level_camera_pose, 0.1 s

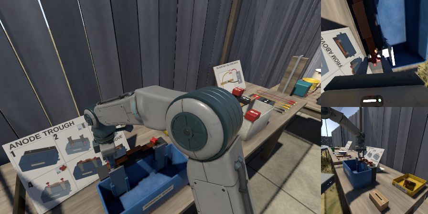R -194 495 390, 0 100 0, 43 0 -90, 37. Base. Camera 656, 0 53 85, 100 0 0
R452624347500600500543500410037 B500500500

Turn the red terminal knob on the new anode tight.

R452624348501600500542499409000
